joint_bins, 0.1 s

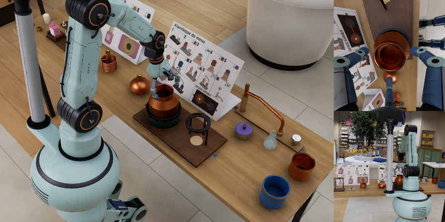R joints -1 1 130 -9 33 -132, 351 -18 197, 11 -8 -99, -76 64 -14, 102, tips 0 -59 146, 51 30 147, -51 30 146. Torso joints 245. Base. Camera -460 -861 1307, 48 48 -73, 71 -71 0

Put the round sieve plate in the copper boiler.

123 132 121 130 132 139 143 128 130 128 126 127 128 130 127 128 128 128 128 128
